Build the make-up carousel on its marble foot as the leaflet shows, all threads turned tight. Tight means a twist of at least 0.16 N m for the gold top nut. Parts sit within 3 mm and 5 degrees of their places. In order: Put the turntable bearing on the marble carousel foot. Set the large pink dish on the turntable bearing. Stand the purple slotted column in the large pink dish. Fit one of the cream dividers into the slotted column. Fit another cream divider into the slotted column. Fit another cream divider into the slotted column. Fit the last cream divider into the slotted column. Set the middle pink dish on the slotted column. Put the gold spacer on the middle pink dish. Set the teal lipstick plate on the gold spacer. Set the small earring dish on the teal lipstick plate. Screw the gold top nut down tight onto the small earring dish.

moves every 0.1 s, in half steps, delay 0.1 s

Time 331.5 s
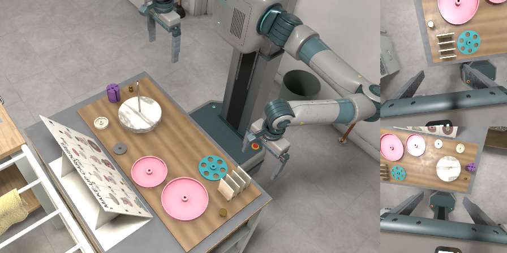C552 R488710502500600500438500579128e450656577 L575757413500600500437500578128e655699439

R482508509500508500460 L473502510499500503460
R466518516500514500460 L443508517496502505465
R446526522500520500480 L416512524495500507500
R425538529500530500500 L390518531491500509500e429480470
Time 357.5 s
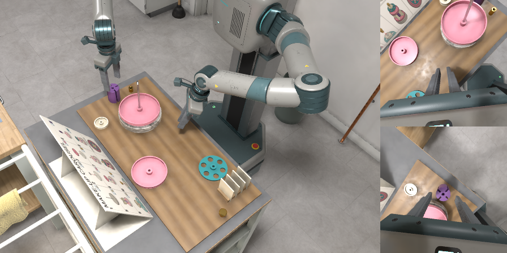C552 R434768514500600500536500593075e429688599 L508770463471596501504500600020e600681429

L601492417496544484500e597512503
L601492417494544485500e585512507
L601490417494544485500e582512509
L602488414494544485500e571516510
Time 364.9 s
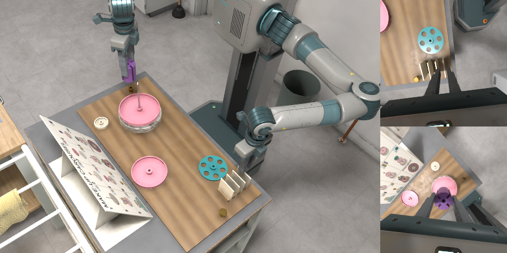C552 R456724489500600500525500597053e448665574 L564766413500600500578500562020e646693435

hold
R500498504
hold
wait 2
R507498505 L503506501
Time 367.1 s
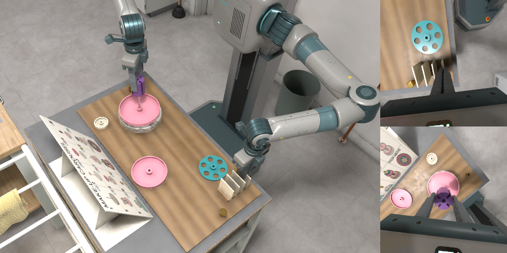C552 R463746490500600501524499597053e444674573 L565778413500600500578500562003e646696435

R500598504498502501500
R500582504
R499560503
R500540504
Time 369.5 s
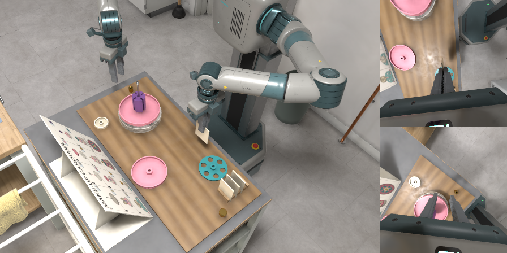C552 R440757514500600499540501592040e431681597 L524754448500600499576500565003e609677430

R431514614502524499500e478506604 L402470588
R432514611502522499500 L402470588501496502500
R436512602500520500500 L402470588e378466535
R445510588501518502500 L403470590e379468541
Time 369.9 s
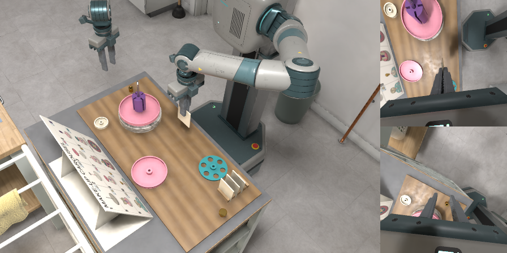C552 R427760533500600500553500585040e427682616 L507749463500600500575500567003e588671434

R460508566501514502500 L403470590500498500500e380470548
R474504545503510501500 L404472587e383476553
R488500524 L406472586501496502500e386480558
R496498509 L404472587e391482563
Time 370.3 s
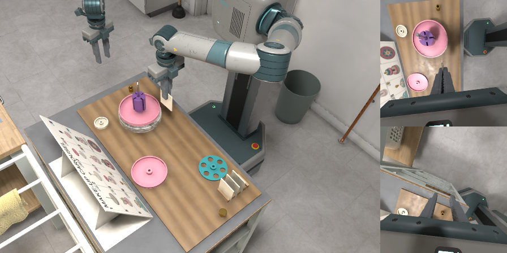C552 R420761544500600500559500581040e426684629 L490745478501600500574499567003e568665441

L404474587
L406478588501498502500
R503498501 L410486586
L417492578e409502571
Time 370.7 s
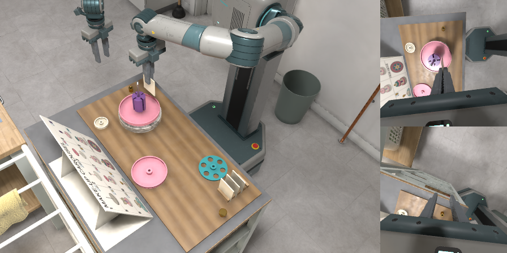C552 R420761545500600500560500580040e426684629 L473741493501600500573500569003e549662453

L423498550
L432500516
L446502488
L465502476
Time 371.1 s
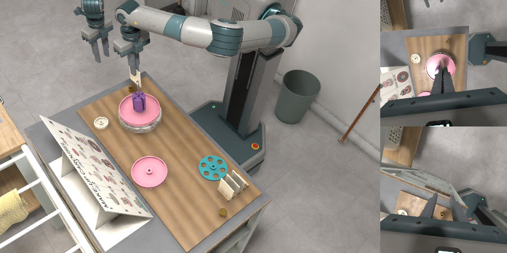C552 R420762545500600500560500580040e426684629 L459740501501600500573499569003e536663463

L483502482498500501500
hold
L502498499
hold
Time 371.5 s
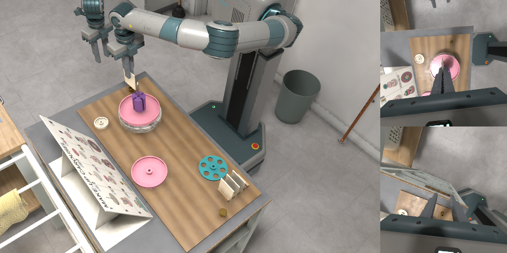C552 R420761545500600501560500580040e426684629 L455741498500600500573500569003e533665465

hold
L504498498
hold
R504498498 L505498497
R505498497 L507498496
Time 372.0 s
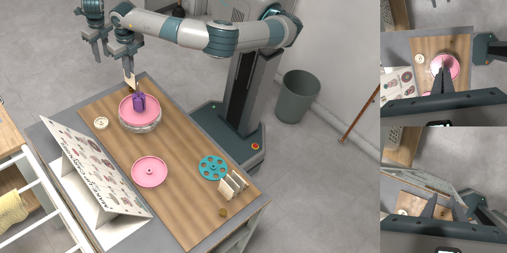C552 R420761545500600500560500580040e426684629 L455741498500600499573500569003e533665465

L507498496
hold
hold
hold
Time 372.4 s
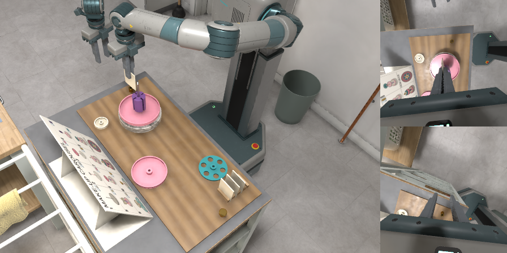C552 R420762545500600500560500580040e426684629 L456741498500600499573500569003e534665464

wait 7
L503504501
L501510502501500502500
L501516502
L503520501
L504522500
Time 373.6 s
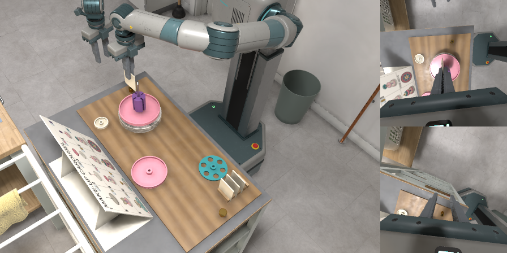C552 R420762545500600500560500580040e426684629 L455743498500600500573500569003e533666464

L504526500
L504534498e491516500
L504546498
L504566498
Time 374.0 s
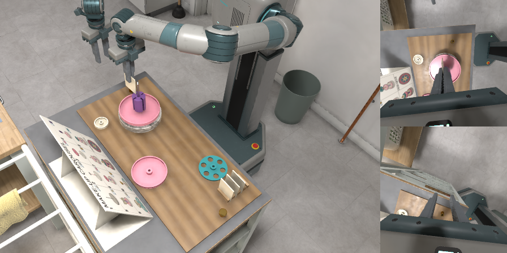C552 R420762545500600500560500580040e426684629 L455747498500600500573500569003e533668463

L505580497
L505580497
L505564497
L504544500
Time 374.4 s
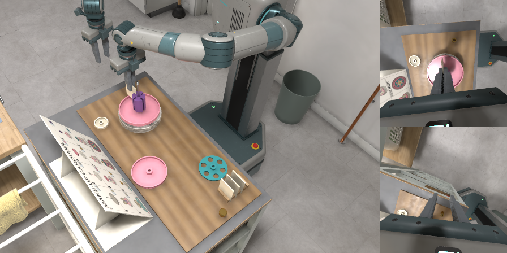C552 R420762545500600500560500580040e426684629 L456760498500600500573500569003e531675462

L504528500
Le493508504
hold
hold
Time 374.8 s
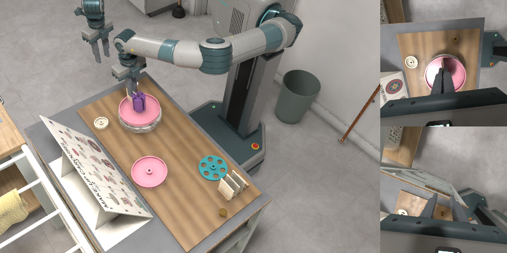C552 R420762545500600500560500580040e426684629 L456767498500600500573500569003e531678461

hold
L503498501500500500517
hold
hold
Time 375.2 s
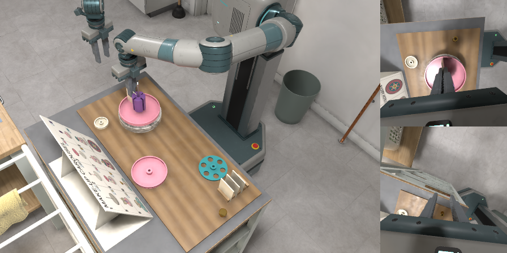C552 R420762545500600500560500580040e426684629 L456767498500600500573500569003e530678462

hold
hold
L504490498
L504480498
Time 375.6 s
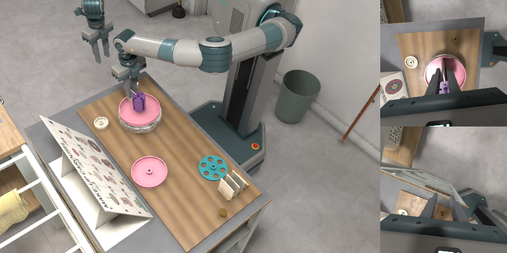C552 R420762545500600500560500580040e426684629 L456767498500600500573500569020e530678462

L504454498
L504430500
L504398500e512452510
L506376499e514440513
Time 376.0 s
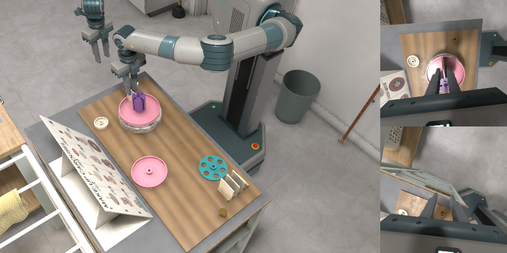C552 R420762545500600500560500580040e426684629 L456761497500600500573500569020e531675462

L511368494e520436512
L516374487e524444507
L525404475e529460496
L538438464e537476480
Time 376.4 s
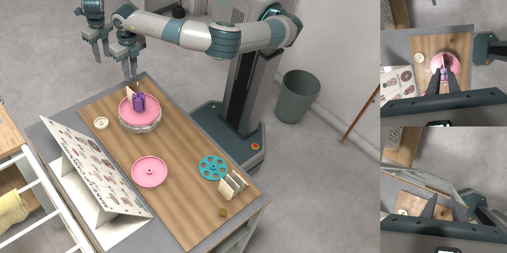C552 R420761545500600500560500580040e426684629 L457739497500600500573500569020e535664463

L558476447e553492458
L577502432e570504440
L595520418500502500500e587512429
L603528413e595518427
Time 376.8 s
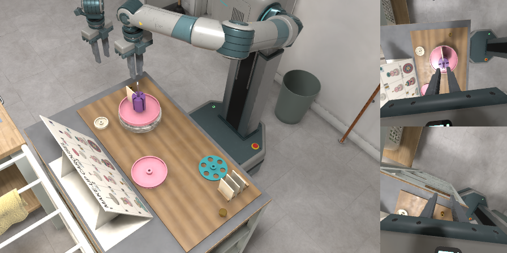C552 R420762545500600500560500580040e426684629 L465732489500600500573500569020e545660457

L607532411e600524429
L606534414501502497500e601528435
L606536414501504497500e604532440
L606536414e605534446
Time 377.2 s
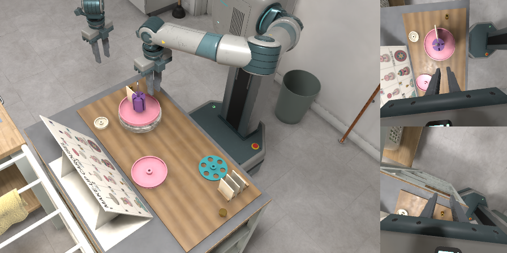C552 R420761544500600500560500580040e426684629 L483738473499600500573501568020e563663444

L605536412500502500500e608534452
L605536412500502500500e609534458
L606536414
R503498501 L606536414499504498500
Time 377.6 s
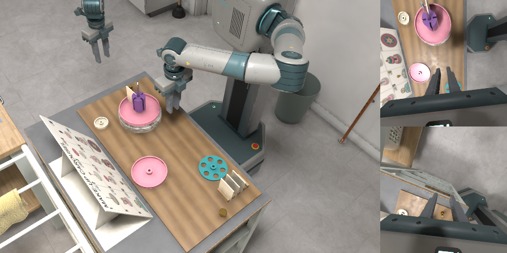C552 R420761544500600500560500580040e426684629 L500744458499600500575500567020e583668435

L606536414
L604536415e606542482
L605536412499502498500e603540489
L606536414e605540494
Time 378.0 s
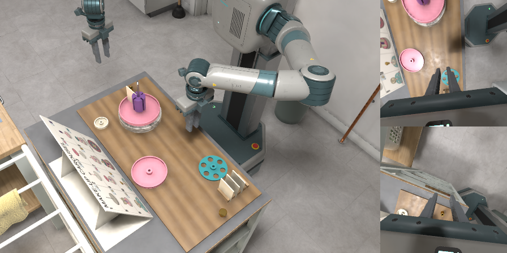C552 R420761544500600500560500580040e426684629 L518751443500600500576500565020e603676431

L606536414497504499500e601542498
L604536415e597544503
L604536415e592544508
L603536416500502500500e585540511
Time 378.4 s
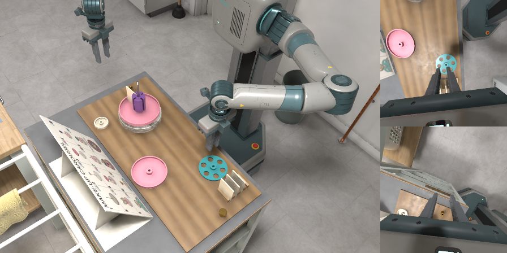C552 R420761544500600501560500580040e426684629 L536758428500600500577500564020e622683430

L598534421
L589530425
L569522443499502498500
L548514463
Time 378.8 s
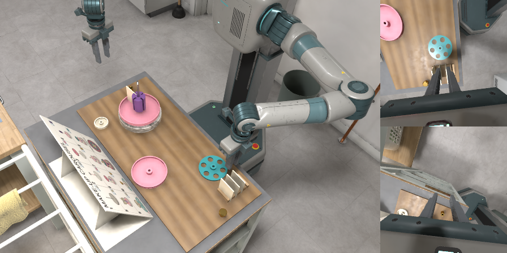C552 R420761544500600501560500580040e426684629 L553764413499600501578500563020e637690432

L525506482
L511500494
hold
hold
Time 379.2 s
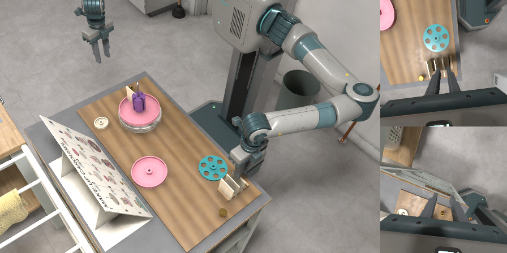C552 R420761544500600501560500580040e426684629 L560766408500600501578500562020e641693433

hold
hold
hold
L497496506
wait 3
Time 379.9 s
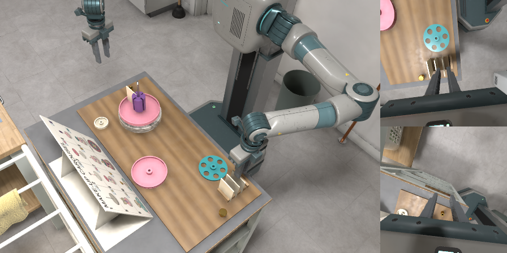C552 R420761544500600501560500580040e426684629 L559766408500600500578500562020e641693433

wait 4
L501512502
L501526502498500501500
L503546501
L501556502
